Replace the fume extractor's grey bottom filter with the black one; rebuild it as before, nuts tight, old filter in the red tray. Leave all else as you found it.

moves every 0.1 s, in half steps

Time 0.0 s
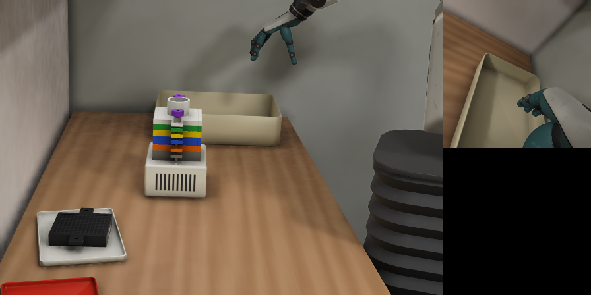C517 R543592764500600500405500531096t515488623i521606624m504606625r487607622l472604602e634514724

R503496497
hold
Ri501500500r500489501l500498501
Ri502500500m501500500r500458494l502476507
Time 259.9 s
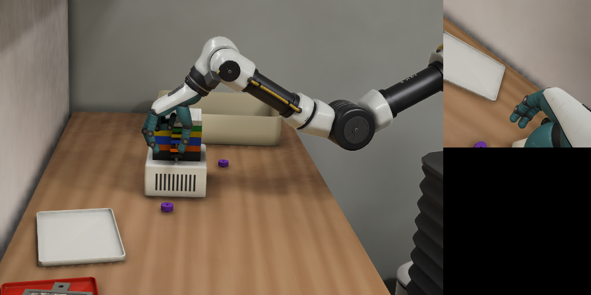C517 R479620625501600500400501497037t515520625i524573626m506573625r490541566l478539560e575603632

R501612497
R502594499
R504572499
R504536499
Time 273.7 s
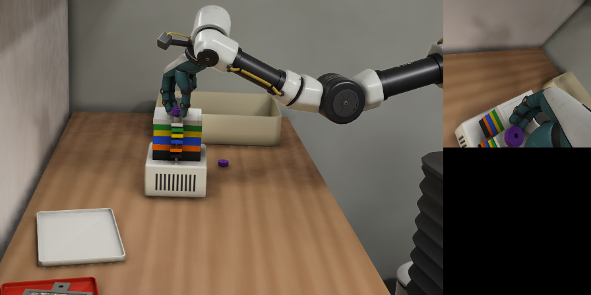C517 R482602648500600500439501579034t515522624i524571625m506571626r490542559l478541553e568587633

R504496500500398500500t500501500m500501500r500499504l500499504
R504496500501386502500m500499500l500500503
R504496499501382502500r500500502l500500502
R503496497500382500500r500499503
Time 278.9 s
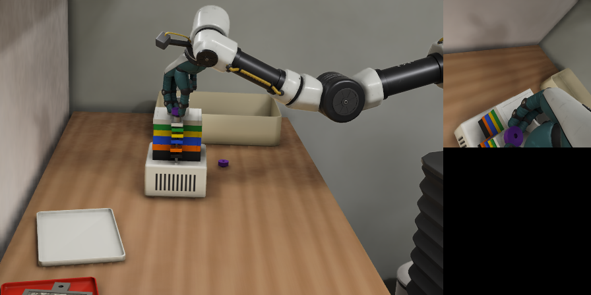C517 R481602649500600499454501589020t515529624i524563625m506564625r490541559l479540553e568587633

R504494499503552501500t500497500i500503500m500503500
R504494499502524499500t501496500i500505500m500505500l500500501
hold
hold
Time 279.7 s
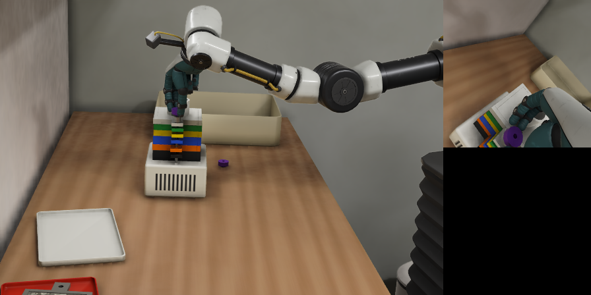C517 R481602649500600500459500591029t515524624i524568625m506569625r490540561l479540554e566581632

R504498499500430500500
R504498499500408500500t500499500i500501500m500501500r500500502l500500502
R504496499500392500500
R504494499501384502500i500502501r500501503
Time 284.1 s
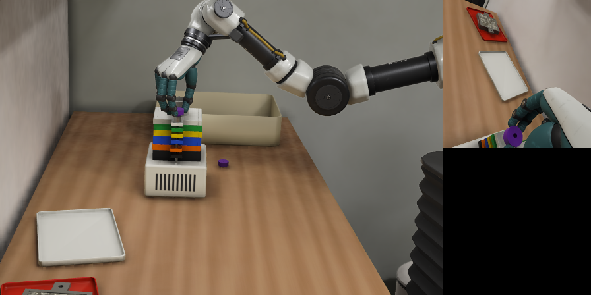C517 R482602649500600500427500432022t515527624i523564626m506565625r490540565l479539559e566589659

R501498497500608500500t502521493i499490496m500491496
R501496497500616500500r500500497
R501496497500618500500t502520494i498489497m499489496r500500497l501501498
R502494499500618500500l501501498
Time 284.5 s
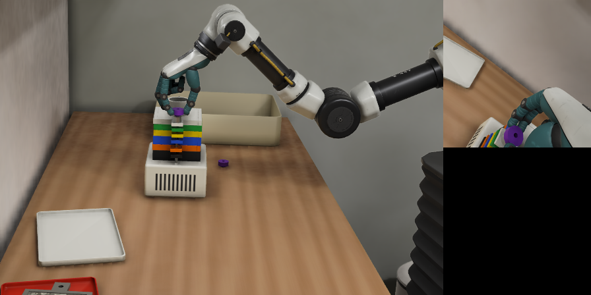C517 R482602649500600499400500503019t515529624i524562625m506564624r490540561l479540556e570599648

R502494499500620500500r500500497l501501498
R502496499502618499500r500500497l500500498
R502496499502616499500
R503494501502610499500t502514496i499493498m500494498l500500499
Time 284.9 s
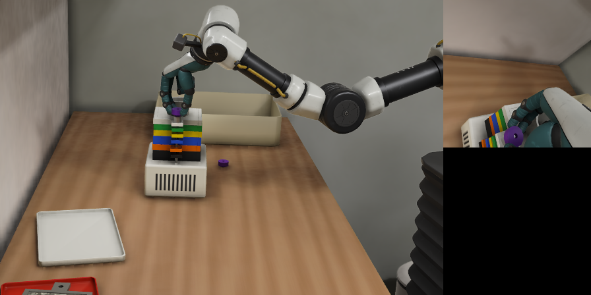C517 R482602649500600499433501574019t515529624i524562625m506563625r490540559l479540553e569593635

R503494501503594501500t500503499i500498499m500499499r500500501l500500501
R504494500503568501500t500499500i500502500m500502500
R504496500501528502500t500497500i500504500m500504500
R504496499500488500500t500495500i500507500m500505500r500500501l501500501
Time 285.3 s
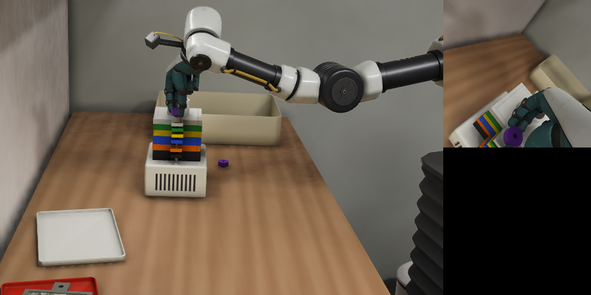C517 R482602649500600500464500593025t515526624i524565625m506566625r491540560l479540554e566581631

R504496499500450500500i500507500m500505500r500500503l500500502
R504496499500426500500t500497500i500505500r500500504l500500503
R504498499500404500500t500499500i500502500r500500504
R504498499500390500500
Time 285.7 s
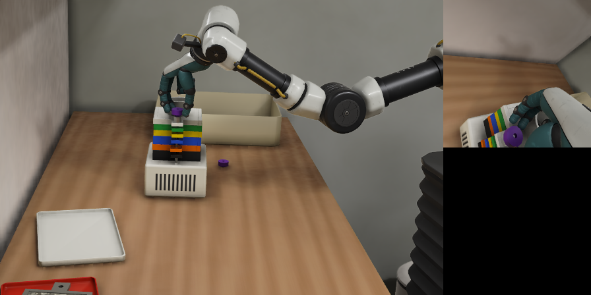C517 R482602649500600500421500562033t515522624i524571625m506571625r491540564l479540557e570593635

R504496499500384500500t500501500r499500502l500500502
R504496499500380500500
R503494497500382500500
R503496497500382500500r500500501l500499501
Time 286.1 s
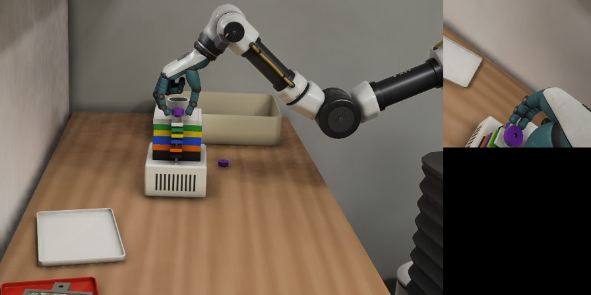C517 R482602649500600501401501486033t515523624i524571625m506571625r490540565l478540559e570599647

R503494497498380501500
R504496499498382501500t500504500i500496500m500496500l501499501
R504496500498396501500
R504494499498420501500i500496500
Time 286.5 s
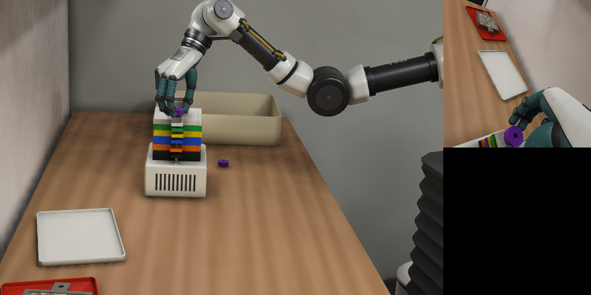C517 R482602649500600500437500422026t515526624i524567625m506567625r490540566l479539560e566590658

R504494499498452501500t500503500i500496500m500496500
R504494499500480500500t500503500i500496500
R504496499t500499500i500499500m500499500
R504496499500500500500t500505499i499499500m500499500r500500499l500500499
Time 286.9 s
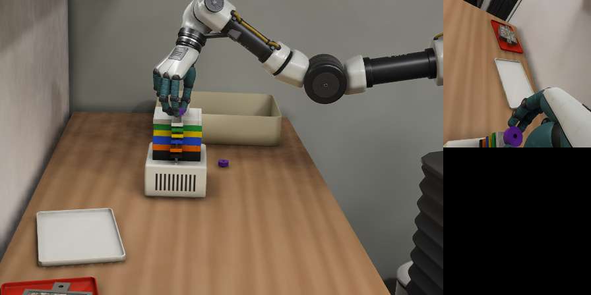C517 R482602649500600500449500414023t515526624i524564625m506565625r490540566l479539560e564583659

Rt501514496i499495498m500495498r500500497l500500497
Rt502522493i499491497m500491496
R504496499500504500500i499491497r500500497l501500497
R503496497500514500500t501520493i499490497m500490496r500500497l501501497
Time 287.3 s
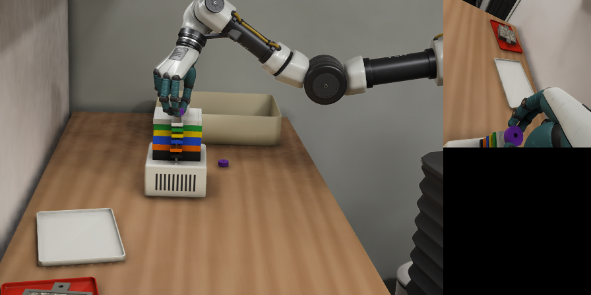C517 R482602649500600500449500414019t516530624i524563625m506565624r490540563l479539557e565583659

R501496497500534500500
R501496497500564500500r500500497l500500498
R501496497500592500500i498492497r500500497l500500498
R501496497500608500500
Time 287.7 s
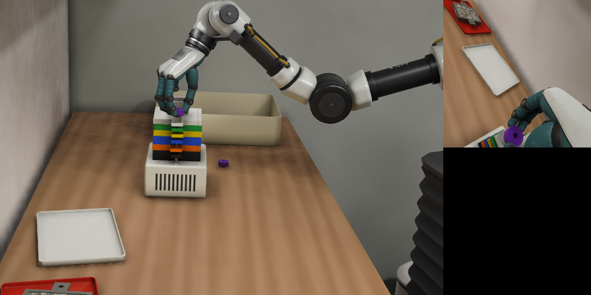C517 R482602649500600500415500448019t515530624i524562624m507564624r490540559l479540553e568593657

R501496497500616500500
R502496499500618500500r500501498l500501498
R502494499502620499500
R502494499502622499500
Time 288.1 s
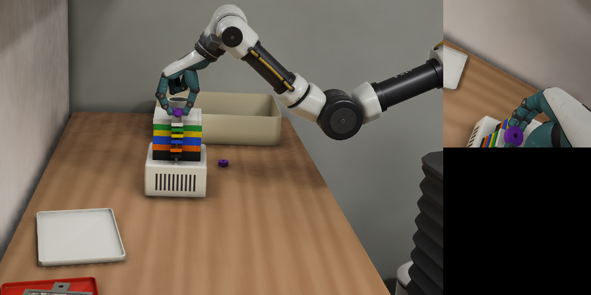C517 R482602649501600499403501524019t515530623i523563624m507564624r490540557l478541551e571599644

R502494499502620499500
R502494499503618501500t502520494r500501499l500501499
R502494499503608501500t501512497i499495499m499494498l500501500
R502494499503592501500t500502500i500499500m500499500r500500501l500500501
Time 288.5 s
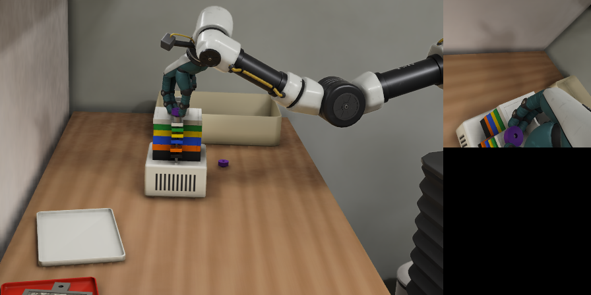C517 R482602649500600500447500585020t515529624i523563625m506564625r490541556l478542551e568589633

R504494500502564499500t500498500i500502500m500502500r500499501l500499501
R504496500500524500500t500497500i500504500m501504500l500499500
R504496499500484500500t500497500i500504500m500504500
R504496499500448500500i500503500
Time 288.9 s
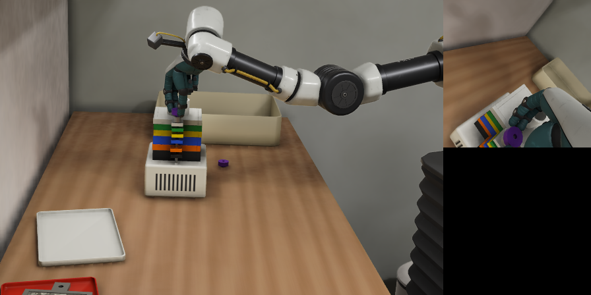C517 R482602649500600500456500590027t515525624i523567625m507568625r490540557l478541551e567583632

R504496499500422500500i500501500m500501500
R504498499500402500500t500498500i500502500m500501500r500500502l501499502
R504498499500390500500m500501500r500501505l501499505
R504496499500384500500i500503500
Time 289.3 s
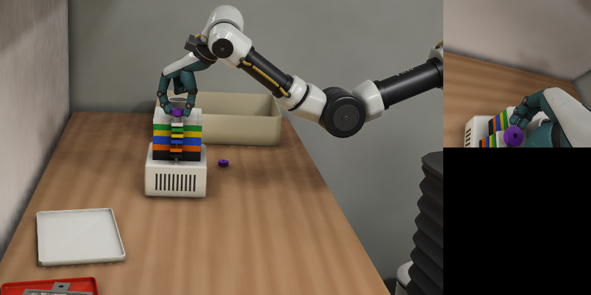C517 R482602649501600500410501543031t515524624i524569625m507570625r491541561l479540555e570596638

R504496499501382502500r500499504
R504496499501380502500m500501500r500499503l500500502
R503496497500380500500r500499503l500500502
R503494497500380500500
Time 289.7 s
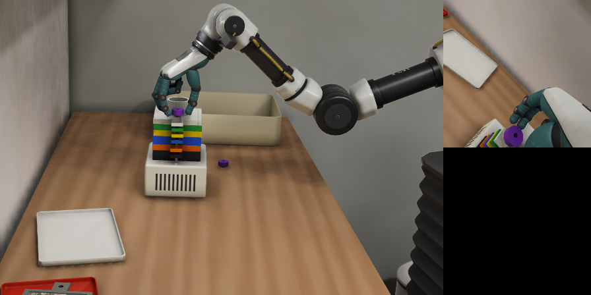C517 R482602649500600501407500464032t515523624i524570625m507571625r491540565l479540558e570598651

R504494499497384499500t500504500i500496500m500496500r499501502l500499502
R504496500497400499500i500492500
R504494499497422499500t500504500i500497500m500496500
R505496496498464501500t500504500i500497500m500496500
